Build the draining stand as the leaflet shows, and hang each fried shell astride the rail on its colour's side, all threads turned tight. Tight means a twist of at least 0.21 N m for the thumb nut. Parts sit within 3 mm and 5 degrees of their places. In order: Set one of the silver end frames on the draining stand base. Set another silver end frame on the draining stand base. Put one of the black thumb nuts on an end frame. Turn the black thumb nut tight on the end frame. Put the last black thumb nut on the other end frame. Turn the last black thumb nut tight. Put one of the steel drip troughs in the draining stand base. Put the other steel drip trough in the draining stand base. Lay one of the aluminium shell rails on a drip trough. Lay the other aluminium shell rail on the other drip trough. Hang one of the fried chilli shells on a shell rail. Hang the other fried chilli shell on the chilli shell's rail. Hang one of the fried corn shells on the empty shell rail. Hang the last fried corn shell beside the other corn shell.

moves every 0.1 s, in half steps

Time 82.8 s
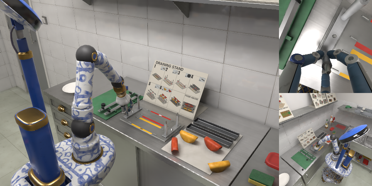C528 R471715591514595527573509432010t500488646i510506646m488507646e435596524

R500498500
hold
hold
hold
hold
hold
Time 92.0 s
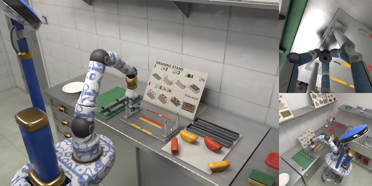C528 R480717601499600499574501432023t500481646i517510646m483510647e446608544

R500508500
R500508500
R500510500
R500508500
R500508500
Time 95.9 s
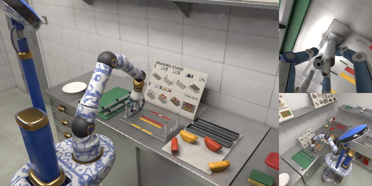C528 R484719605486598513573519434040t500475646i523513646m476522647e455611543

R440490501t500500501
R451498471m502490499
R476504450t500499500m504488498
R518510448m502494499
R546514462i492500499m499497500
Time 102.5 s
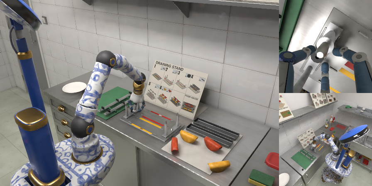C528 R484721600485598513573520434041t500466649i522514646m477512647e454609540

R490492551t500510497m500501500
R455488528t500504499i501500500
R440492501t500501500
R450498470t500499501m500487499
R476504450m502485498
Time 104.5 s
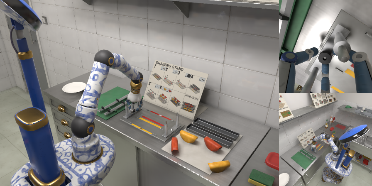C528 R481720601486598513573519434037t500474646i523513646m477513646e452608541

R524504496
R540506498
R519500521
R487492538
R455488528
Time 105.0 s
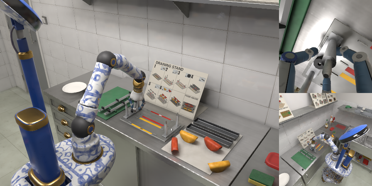C528 R484720604486598513573519434040t500473646i523513647m476518647e454611543

R440492501
R450498470i500499500m503489499
R476504450m505488498
R518510448m501495499
R544512461i491503499m498496500e528504487
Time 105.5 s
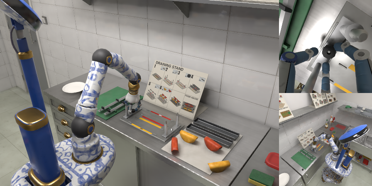C528 R479720597486598514573519434040t500474646i529512647m478513646e450606538

R551510497i488503498m498499500
R548502533i495501499m499501501
R523496554t500508498i499500500
R489492552t500511498
R455488528t500504499
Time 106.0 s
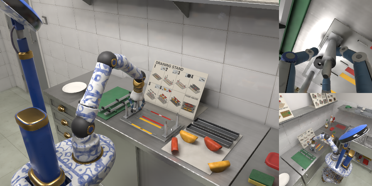C528 R483720605486598513573519434040t500475646i522513646m475522648e454611543

R440492501t500501500m502495499
R450498470t500498500m502487498
R477504448i501499500m504486497
R518510448m502495499
R544512461i491503499
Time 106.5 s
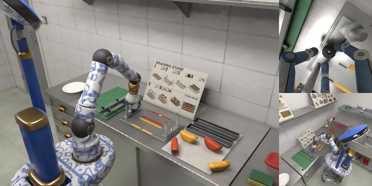C528 R479720597486598514573519434039t500473646i530512647m478511646e450606538

R548510498i488503499m499501501
R541502533i495501499
R523496552t500507499i499500500
R492492548t500510498i501500500m499501500
R459490526t500505499
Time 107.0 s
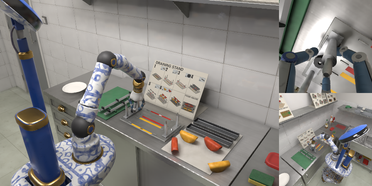C528 R483720605486598513573519434039t500475646i522513647m476520647e454611543

R446492500t500501500
R456498475t500498500m501490499
R481502457m504489498
R516508454t500499500m502497499
R540510466i493501499m500499500
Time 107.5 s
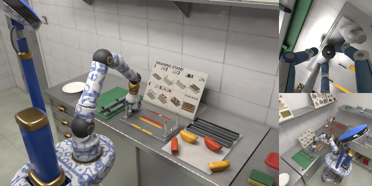C528 R479720597486598513573519434039t500473646i528513648m478512646e450606538

R547508499i491500498
R540502530i496501499m499501500
R519496546t500507499i499501500
R491492547t500509498m500501500
R460490524t500504499
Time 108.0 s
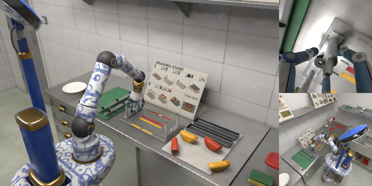C528 R483720605486598513573519434040t500475647i523513646m476520647e454610543

R448492502t500500499
R456498475t500499500m501490499
R481504457m504489499
R518508455m502496500
R539510467i493501499m500499500
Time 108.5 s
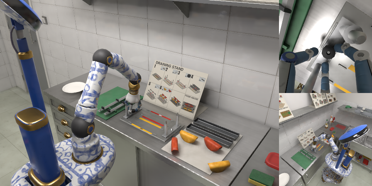C528 R479720597486598513573519434039t500474646i528513647m478512647e450606538

R545506498i491500498m499501500
R538502526i496500499
R512498527i499501500
R480496515500496500500t500509498
R473494504501472498500t500507498
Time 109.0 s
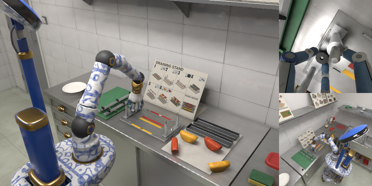C528 R482721601485598513573520435037t500473647i522513646m477513647e453609541

R488500503501452498500t500503499
R500502503500458500500t500499500
R502502501500476500500t500498501
hold
hold
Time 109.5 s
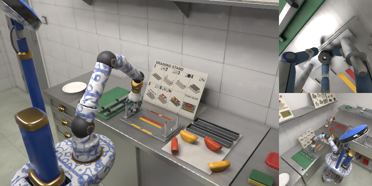C528 R481721601483598509588519457036t500474647i522513646m477513647e455610542

hold
Rt500505500i496497500m504498500
hold
Rt500505500m504498500
Rt500501500i496498500m501500500
Ri496498500
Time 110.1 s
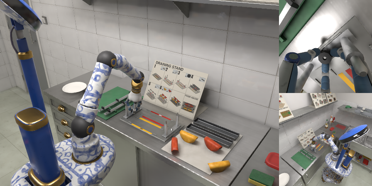C528 R480721601483598509588519457028t500478647i518510646m480512647e455610542

Ri496498500
Ri498499500
Rt500513495i486492493m515491493
Rt500522489i476486483m526485484
Rt500523488i474485481m528484482
R500498500
hold
Rm527486483
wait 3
R500498500500504500500
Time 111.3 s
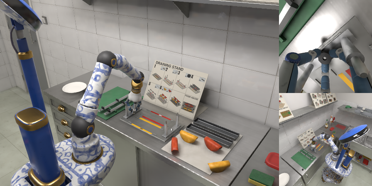C528 R480721601483598509588519457023t500480646i515509646m481510646e455610542

R500498500500514500500
R500498500500520500500
R500498500500522500500
R500498500500522500500
R500498500500522500500
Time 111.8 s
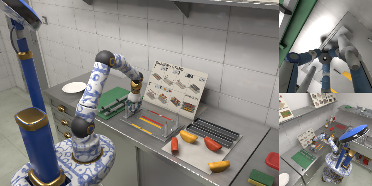C528 R480721601485598511580519443023t500480646i516507646m483512646e453609541

R501498498502522501500t500523487i472487480m526482482
R500498500502522501500t500522488i472488481m525481483
R500498500500522500500t500521489i472489482m523481484
R500498500500522500500t500524487i469488479m526479481
R500498500500524500500t500527484i466486474m529477477
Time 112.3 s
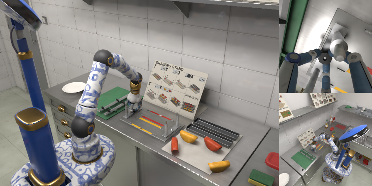C528 R480721601488598514565519427022t500481646i516506646m483512645e451608541

R500498500500524500500t500522488i471489481m524481483
R500496500502522501500t500521489i472490482m523481484
R500496500502522501500t500522488i470489480m525480482
R500498500500516500500t500521489i472490482m523480484
R500498500500508500500
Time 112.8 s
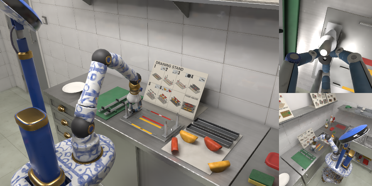C528 R480721601490598516552519416022t500481646i515507646m482512646e449607541

hold
Ri472490482
hold
hold
Ri472491482m523480484
R500496500
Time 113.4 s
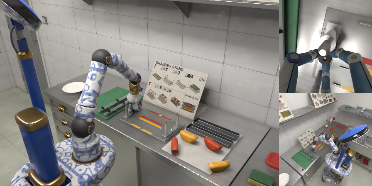C528 R481721601490598516551519416022t500481646i515508646m482512646e449607541

hold
hold
R498496499t500511495i485494492m513490493
Rt500500499i501498500m502501500
Rt500499500i502498500m501502500
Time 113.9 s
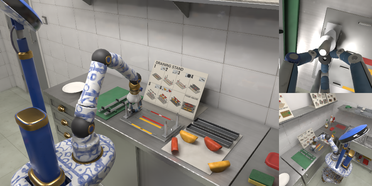C528 R481721601490598516551519416025t500480646i514510646m479510646e449607541

Rt500499500i502499500m501502500
Rt500499500i501499499m500502499
Rt500498499i502499499m499502499
Rt500496499i503500499m497502499
Rt500497500m498501500
Ri502501500m499500500
Rt500499501i503502501
